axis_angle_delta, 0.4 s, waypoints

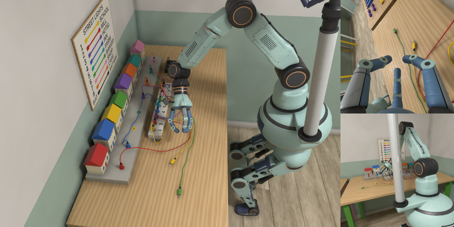R 408 247 897, -14 74 -66, 31 -60 -74, 29, tips 0 -22 147, 20 11 146, -19 12 146. Base. Camera 331 1077 1790, 11 -71 -69, -99 -13 -2

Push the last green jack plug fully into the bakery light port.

position: -0.9 11.0 -2.7; rotation: 0.26 0.43 -0.86 16.5; thumb: 0.0 0.0 0.0; index: 0.0 0.0 0.0; middle: 0.0 0.0 0.0
base: 0.0 0.0 0.0
